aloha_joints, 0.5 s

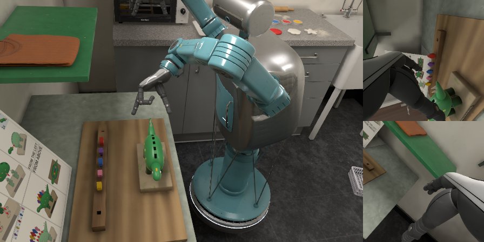R joints 154 37 -79 99 -79 105 -116, 461 -155 347, 0 0 -100, 100 0 0, 96, tips 15 -12 123, 21 106 124, 4 106 125. L joints 151 19 -117 121 79 -97 68, 509 178 145, 9 71 -70, -99 12 0, 70, tips 15 12 123, 16 -104 124, 6 -43 76. Torso joints 154. Base. Camera 643 907 720, -24 -73 -63, -97 25 8
[2.644, 0.338, -2.035, 2.111, 1.375, -1.694, 1.188, 0.73, 0.015, 0.012, 0.123, 0.016, -0.104, 0.124, 0.006, -0.043, 0.076, 2.681, 0.640, -1.381, 1.720, -1.376, 1.841, -2.021, 1.00, 0.015, -0.012, 0.123, 0.021, 0.106, 0.124, 0.004, 0.106, 0.125, 0.154, 0.000, 0.000, 0.000]

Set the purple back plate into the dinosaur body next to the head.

[2.631, 0.457, -2.015, 2.004, 1.371, -1.599, 1.080, 0.46, 0.015, -0.008, 0.124, 0.015, -0.087, 0.125, 0.006, -0.043, 0.075, 2.681, 0.639, -1.381, 1.719, -1.376, 1.841, -2.021, 1.00, 0.015, -0.012, 0.123, 0.021, 0.106, 0.124, 0.004, 0.106, 0.125, 0.154, 0.000, 0.000, 0.000]
